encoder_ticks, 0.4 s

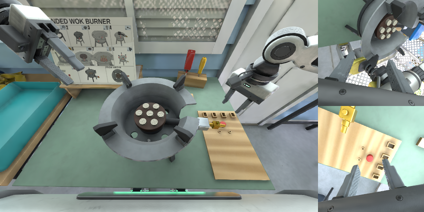R joints 95 69 -94 122 92 -90 -71, 364 -276 184, -1 0 -100, 84 55 -1, 44. L joints 105 68 -89 101 141 -96 35, 349 225 333, -33 -59 -74, 0 -78 63, 62. Torso joints 419. Base. Head 0 52. Camera 115 0 497, 62 0 -79, 0 -100 0
3128,2832,980,3434,3098,1024,1246,44,3238,2819,1038,3200,3655,953,2451,62,419,0,0,2048,2048,2640

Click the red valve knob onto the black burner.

2993,2866,916,3347,2977,1179,1469,44,3239,2818,1038,3199,3656,951,2452,62,418,0,0,2048,2050,2639
